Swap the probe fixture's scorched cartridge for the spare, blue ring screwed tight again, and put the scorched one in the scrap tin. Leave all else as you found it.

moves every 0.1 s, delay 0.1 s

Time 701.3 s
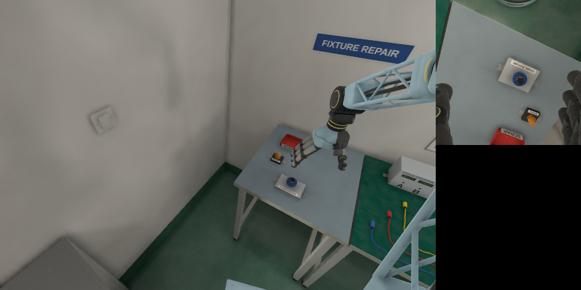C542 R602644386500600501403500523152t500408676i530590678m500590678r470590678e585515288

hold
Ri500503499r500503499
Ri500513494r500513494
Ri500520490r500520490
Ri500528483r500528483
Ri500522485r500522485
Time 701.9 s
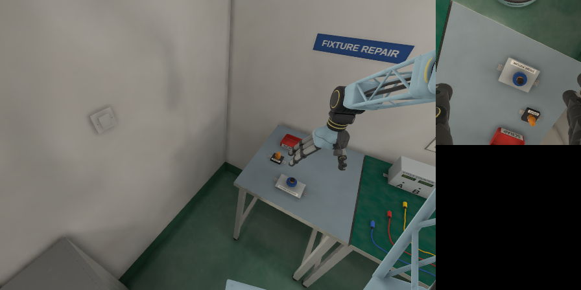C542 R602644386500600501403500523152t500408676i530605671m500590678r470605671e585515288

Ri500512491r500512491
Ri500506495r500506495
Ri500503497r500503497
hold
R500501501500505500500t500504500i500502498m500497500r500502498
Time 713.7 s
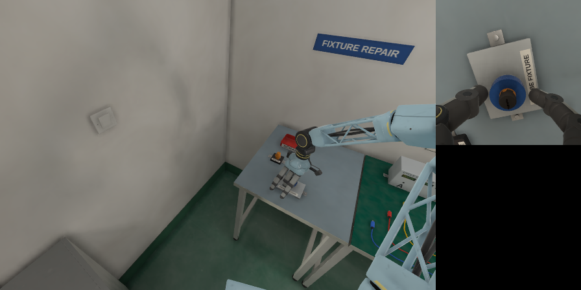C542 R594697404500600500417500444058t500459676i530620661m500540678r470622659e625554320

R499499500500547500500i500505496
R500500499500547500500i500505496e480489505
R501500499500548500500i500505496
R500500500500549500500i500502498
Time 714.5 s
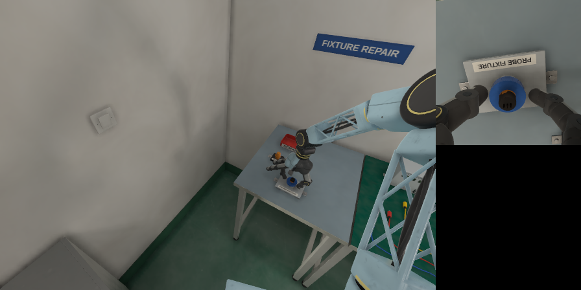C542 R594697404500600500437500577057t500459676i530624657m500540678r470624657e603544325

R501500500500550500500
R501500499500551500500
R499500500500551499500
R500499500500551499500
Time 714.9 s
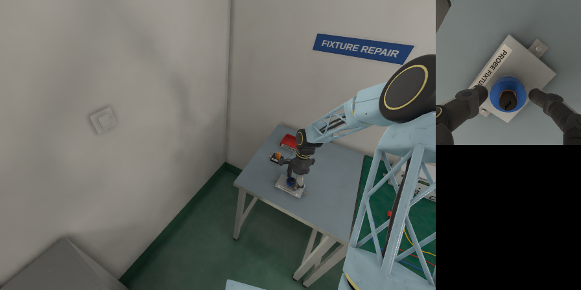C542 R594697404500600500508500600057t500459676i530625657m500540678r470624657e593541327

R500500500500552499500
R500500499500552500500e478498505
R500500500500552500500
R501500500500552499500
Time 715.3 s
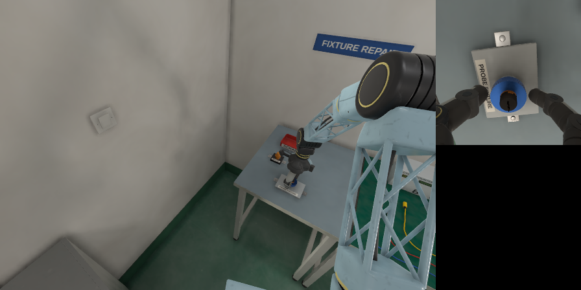C542 R594697404500600500576500565057t500459676i530625657m500540678r470624657e583540330

R500500500500552499500
R499500500500552499500
R500500500500551499500
R500500500500551499500e478502505
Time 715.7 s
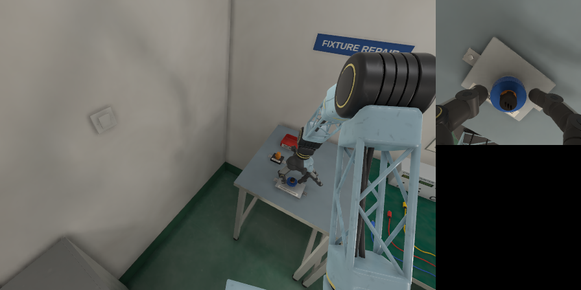C542 R594697404500600500600500490057t500459676i530625657m500540678r470624657e571540332

R500500499500552499500
R501500499500552499500
R500500500500550499500
R500499501501549499500
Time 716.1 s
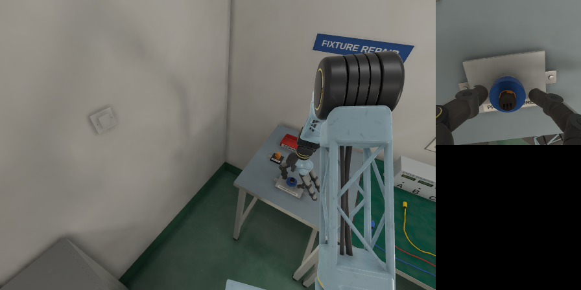C542 R594697404500600500563500423057t500459676i530625657m500540678r470624657e561542335

R501500500501550499500
R500500499500549500500
R500500500500542500500
R501500501500533499500
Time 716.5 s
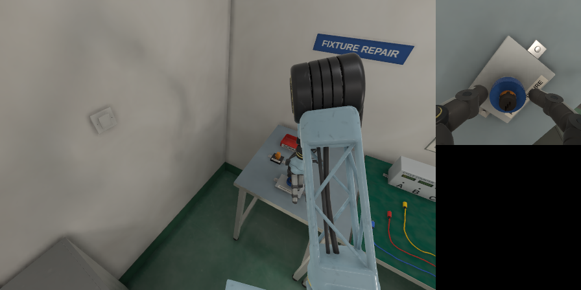C542 R594697404500600500493500400057t500459676i530625657m500540678r470624657e550544337

R500500500500518500500
R500500500500505500500
hold
hold
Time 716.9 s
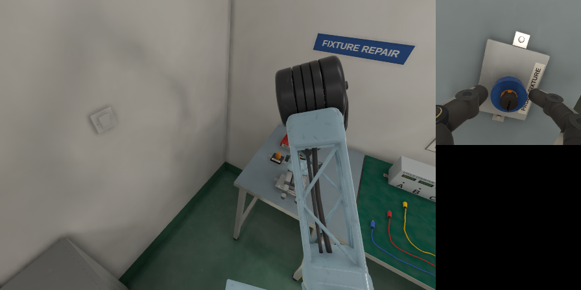C542 R594697404500600500463500407057t500459676i530625657m500540678r470624657e545546338

Rt500502500m500498500
R500499500500498500500t500505500m500495500
R500499500500494500500t500508500m500492500
R500500500500487500500t500511500m500489500
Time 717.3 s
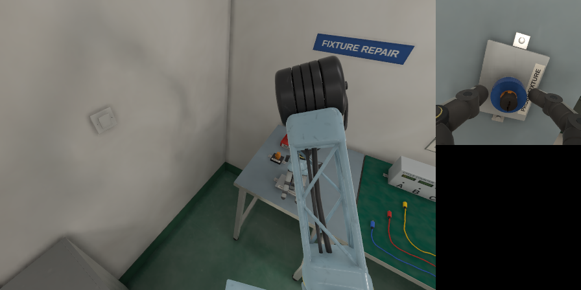C542 R594697404500600500464500407054t500460676i530625657m500538678r470624657e545546338

R500500499500476500500t500502499m500496499
R500500499500465500500t500506498i500495504m500489497r500496503e520493495
R500500499499457500500t500512496i500493506m500479493r500493506
R500500500499452501500t500517495i500493506m500475492r500493506
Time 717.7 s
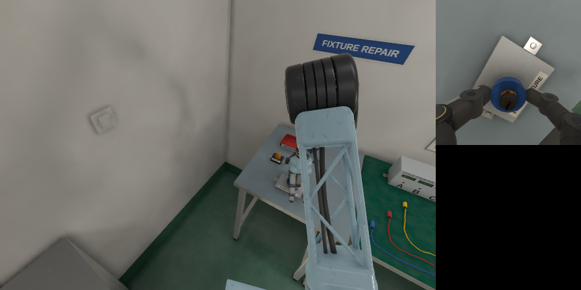C542 R594697404501600500498500400044t500464676i530624658m500532678r470623658e551544337

R500499500500450501500i500492506r500492506
R500499500500448501500t500518495i500492506m500475492r500492506
R500499500500448500500i500492506r500492506
R499499500500448500500i500492505r500492505
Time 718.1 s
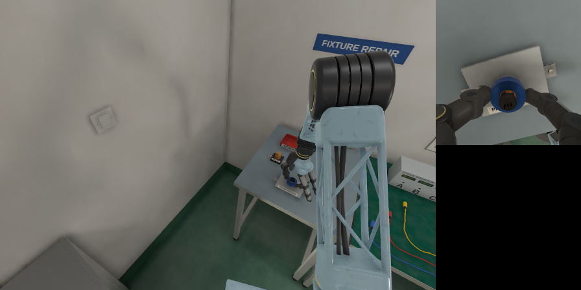C542 R594697404501600500567500426042t500466675i530614665m500531677r470614666e561541335

R500499499500448501500i500492505r500492505
R500500499499448501500i500493504r500493504
R500500499500448501500i500492504r500493504e529498493
R500499499500448501500
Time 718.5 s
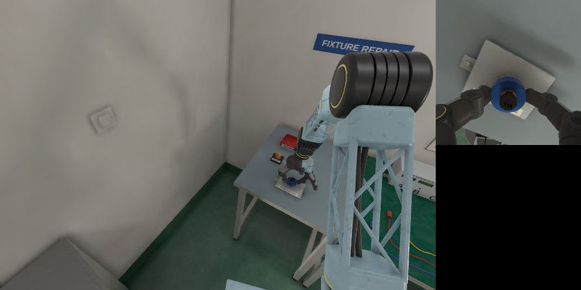C542 R594697404501600500600499505042t500466675i530604672m500532678r470604672e574540331

R500499499500448501500i500494503r500495502
R500500500499448501500i500494502
R500500499499447501500r500497501
R500500499500447501500r500496502
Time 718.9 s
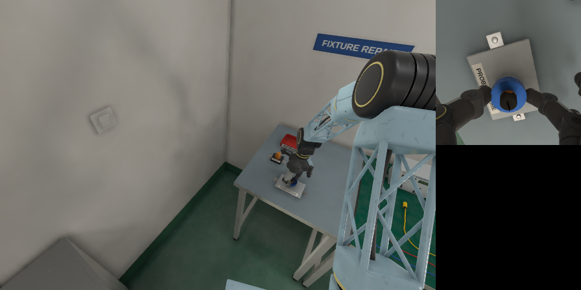C542 R594697404501600500566500575042t500466675i530596676m500531678r470598675e585540329

R500500499500448501500e528504493
R500500500499449501500
R500499500499450500500
R500499500500451500500
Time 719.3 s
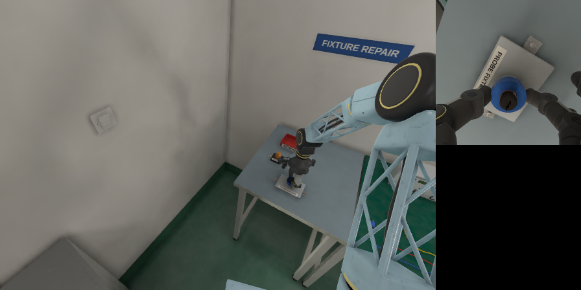C542 R594697404501600500493500600042t500466675i530594676m500531678r470595677e596542326

R500500500500451501500
R500500500499450501500e529509494
R500499500499450500500
R499499500500451500500
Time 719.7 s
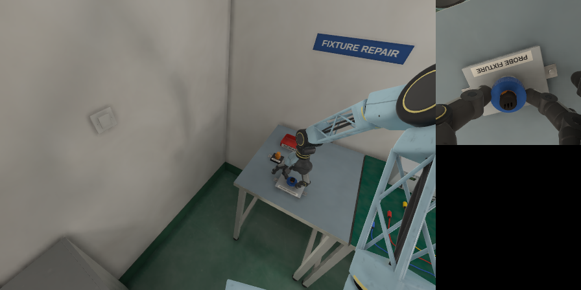C542 R594697404501600500427500568042t500466675i530594676m500531678r470594677e607545324

R499500500500452500500
R499500501499452500500
R499499501499452500500
R499500501500452501500e526514494
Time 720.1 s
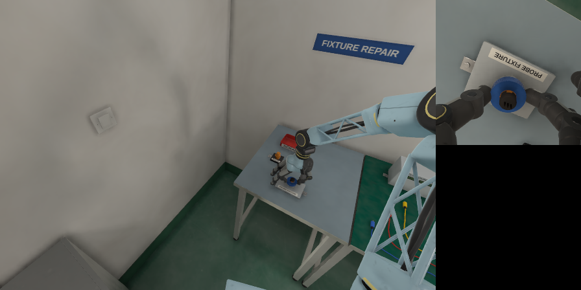C542 R594697404501600500400501502042t500466675i530594676m500531677r470594677e617549322

R499500501500453501500
R499499501500454500500
R499500501500454500500
R499500501500454500500e522516496
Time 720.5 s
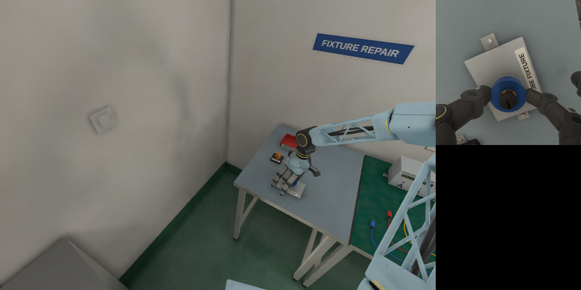C542 R595696404500600500418500443042t500466675i530594676m500531678r470594677e625554320

R498499501500455500500
R498499501500456500500
R498500501500456501500
R498500501500459501500
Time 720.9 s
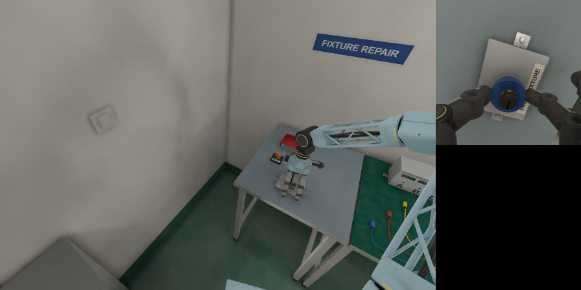C542 R595696404501600500473500404042t500466675i530594676m500532678r470594677e633560318

R498499500500465500500e515514497
R498499500500477500500
hold
R498500500
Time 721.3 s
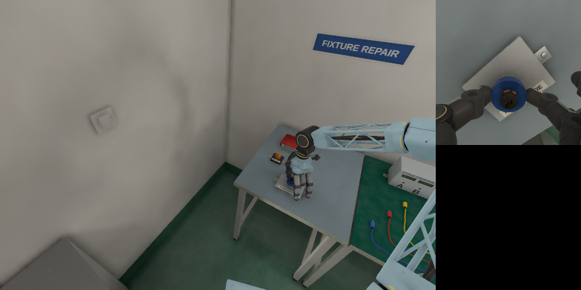C542 R595697404501600500523499403042t500467675i530594676m500532678r470594677e640567317

R498500500501500500500
hold
Rt500515496m500476492
Rt500507498m500489497
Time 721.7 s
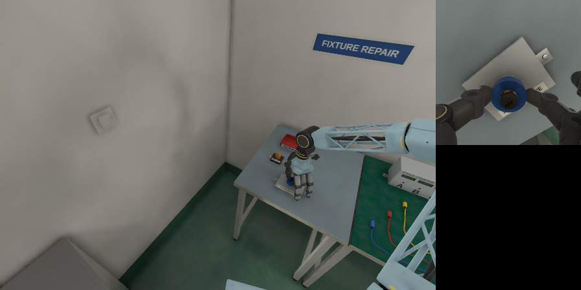C542 R595697404501600500525500403042t500467675i530594676m500532678r470594677e640567317

R498500500500501500500t500499500m500500501
R498500500500502500500m500501500
Rt500499500
R499500499500505501500t500499500
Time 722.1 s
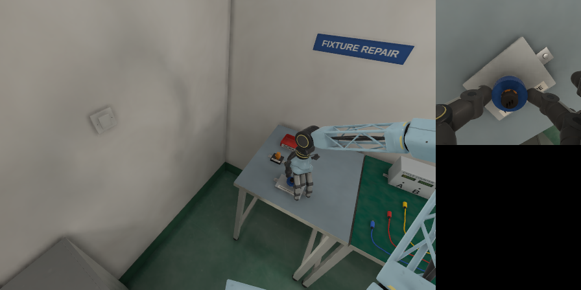C542 R595696404501600500524500403046t500466675i530594676m500535679r470594677e640566317

R500500500500511500500t500498500i500504498m500501500r500504498
R500500500500521500500t500493500i500509496m500505500r500509496
R499500500500532500500t500492500i500519490r500517491
R500500499500540500500t500495500i500517490m500504499r500519488
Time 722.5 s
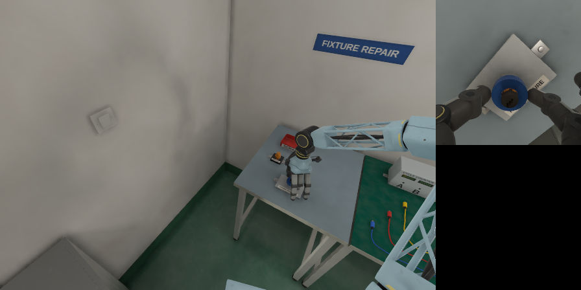C542 R594696404500600500500500400052t500462675i530600673m500538678r470600674e638564317

R500500500500544500500i500515490m500501500r500518487
R500499500500545500500i500512491r500512491e482486504
R500499500500546500500i500510492r500509493
R500500499500546500500r500505496
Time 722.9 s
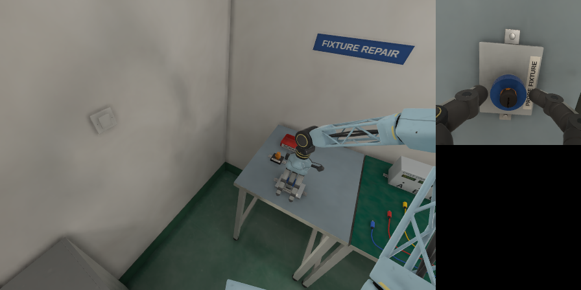C542 R594696404500600500432500427058t500459675i530621660m500540678r470622659e628556319

R500499500500546499500i500504497
R500499500500547500500r500501499
R500499500500547500500e480489504
R501500499500547500500t500500501
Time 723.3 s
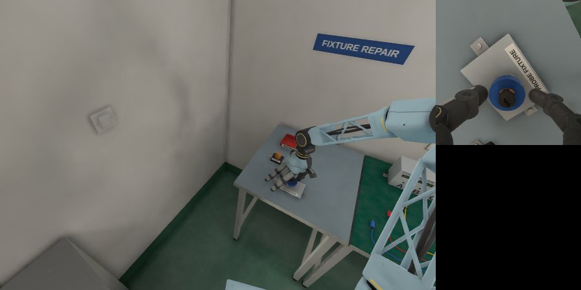C542 R594696404500600500402500481058t500459675i530625657m500540678r470624658e620551321

R500500500500548500500
R500499500500549500500r500502498
R500500500500549499500
R501500499500549499500
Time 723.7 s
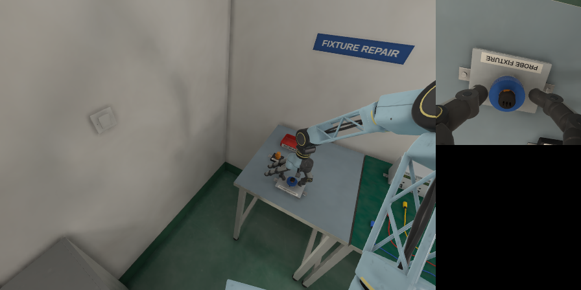C542 R594696404500600500414500551058t500459676i530625657m500540678r470623659e610546323

R500499500500550500500
R500499500500550500500r500503497e480494505
R500500500500549500500
R500500499500550500500
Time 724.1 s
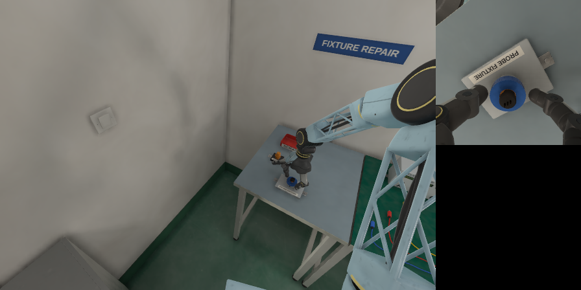C542 R594696404500600500473500596058t500459676i530625657m500540678r470623659e600542325

R500499499500551499500
R500499500500552499500
R500500500500552500500
R500500500500552500500
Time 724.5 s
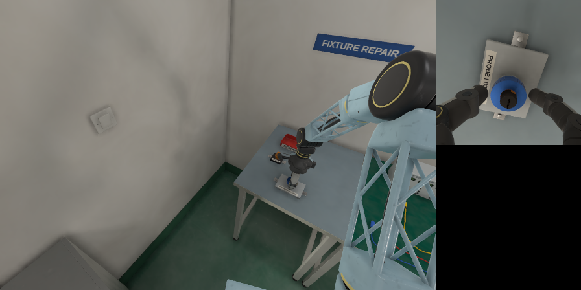C542 R595696404500600500549500587058t500459676i530625657m500540678r470622659e589540328

R500499500500552499500
R499499500500552499500
R500500500500552499500e478499505
R501500499500551499500
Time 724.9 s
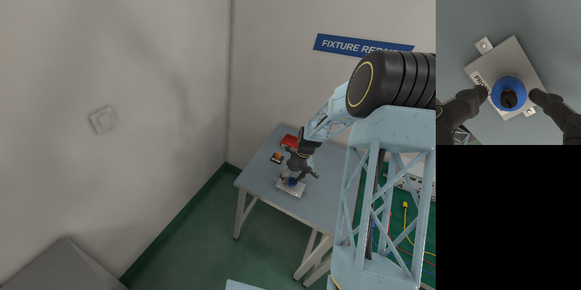C542 R594696404500600500599500516058t500459676i530625657m500540678r470622659e576539331

R500500500500551499500
R499500500500552499500
R500500500500552499500
R501500500501552500500
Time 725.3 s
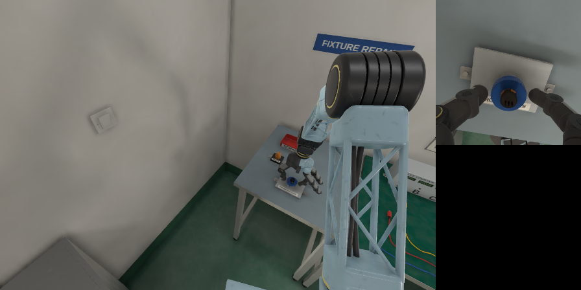C542 R594696404500600500586500450058t500459676i530625657m500540678r470622659e568540333

R500500500501551499500
R500499500500550499500
R500499500500549499500
R501500500500549500500e479507505
